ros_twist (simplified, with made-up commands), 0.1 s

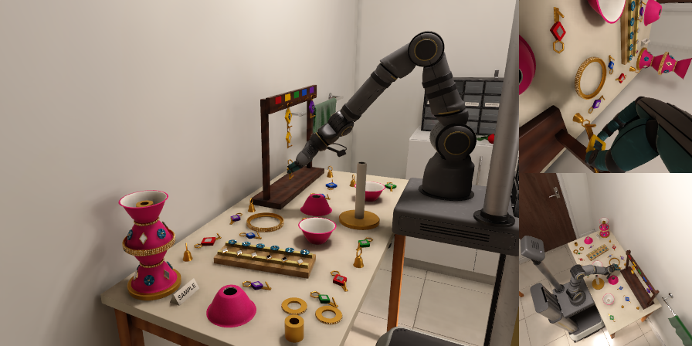R 520 80 143, 73 -29 -62, 16 95 -25, 9, tips 13 23 105, 13 52 106, 6 37 55. Base. Camera 18 1214 537, 46 -83 -31, -88 -47 -3

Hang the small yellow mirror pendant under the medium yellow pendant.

twist: {linear: {x: 0.052, y: -0.229, z: 0.035}, angular: {x: -0.85, y: -0.58, z: 0.64}}
gripper: {position: 0.000}
thumb: {thumb_x: 0.000, thumb_y: 0.000, thumb_z: 0.000}
index: {index_x: 0.000, index_y: 0.000, index_z: 0.000}
middle: {middle_x: 0.000, middle_y: 0.000, middle_z: 0.000}
cmd_vel: {linear: {x: 0.000, y: 0.000}, angular: {z: 0.00}}
